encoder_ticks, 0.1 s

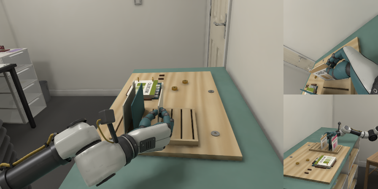R joints 27 28 89 74 -31 50, 670 -282 114, 51 86 0, 85 -51 -8, 0, tips 15 40 124, 23 53 125, 6 53 125, -10 40 65, -21 39 59. Torso joints 255. Base. Camera 478 -728 404, 29 86 -43, 93 -35 -9
2351,2362,3065,2895,1690,2616,0,15,40,124,23,53,125,6,53,125,-10,40,65,-21,39,59,255,0,0,2048

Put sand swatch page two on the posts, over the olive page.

2351,2362,3065,2896,1690,2616,0,20,72,107,19,38,118,5,37,116,-10,40,63,-21,40,56,255,0,0,2048
